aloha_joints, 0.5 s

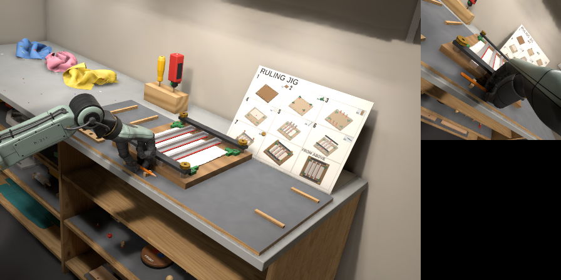R joints 20 -8 120 10 -64 -19, 542 -119 793, 21 -11 -97, 98 -4 21, 2, tips 19 46 147, 31 67 150, 8 68 149, -13 49 74. Torso joints 591. Base. Camera -206 -937 1406, 72 55 -42, 65 -75 12
[0.351, -0.135, 2.096, 0.172, -1.111, -0.338, 0.02, 0.019, 0.046, 0.147, 0.031, 0.067, 0.150, 0.008, 0.068, 0.149, -0.013, 0.049, 0.074, 0.591, 0.000, 0.000, 0.000]

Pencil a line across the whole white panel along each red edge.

[0.351, -0.130, 2.115, 0.170, -1.135, -0.334, 0.00, 0.022, 0.067, 0.139, 0.028, 0.054, 0.145, 0.007, 0.057, 0.144, -0.013, 0.050, 0.069, 0.591, 0.000, 0.000, 0.000]
